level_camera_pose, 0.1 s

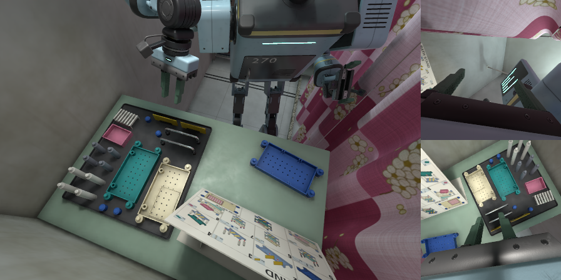R -124 430 362, -24 90 -36, -84 -1 54, 34. L 463 518 479, -25 -80 -54, 10 -58 81, 110. Base. Camera 741, -3 89 46, 100 3 0
R469607341476590464416499554034 L616629370475420446510442581110 B500500500

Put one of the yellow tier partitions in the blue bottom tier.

R466614344474592472425499567018
